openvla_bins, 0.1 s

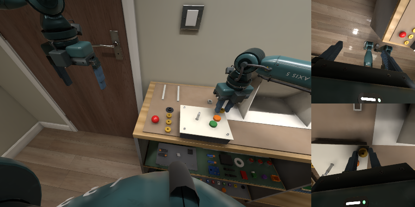R 277 24 501, 0 72 69, 99 -7 7, 31. L -226 -66 387, 0 72 69, 99 11 -12, 110. Base. Camera 438, 0 -72 -69

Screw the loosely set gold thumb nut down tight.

128 128 128 128 128 128 46 128 128 128 128 128 128 255 128 128 128
